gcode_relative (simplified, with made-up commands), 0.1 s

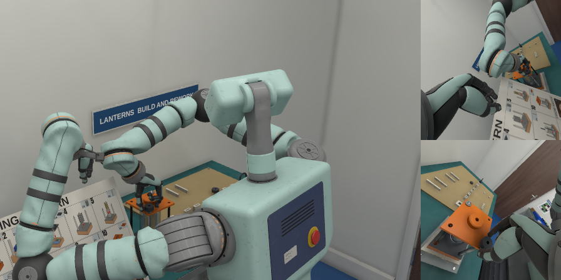R 407 1 170, 0 -1 -100, -31 -95 1, 19, tips 13 17 105, 13 61 106, 6 37 62. L 425 201 323, 10 -14 -99, -58 80 -17, 9, tips 13 -29 105, 18 -50 105, 4 -50 106. Base. Camera -573 1013 957, 57 -73 -39, -78 -63 5

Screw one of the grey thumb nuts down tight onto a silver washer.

T1 G91 G1 X0.0 Y0.0 Z0.0 A0.0 B0.0 C0.0 S19.5
T1 M100 (middle) -1.0 -0.1 0.8
T2 G91 G1 X0.5 Y-0.4 Z-0.1 A0.0 B0.0 C0.0 S8.4
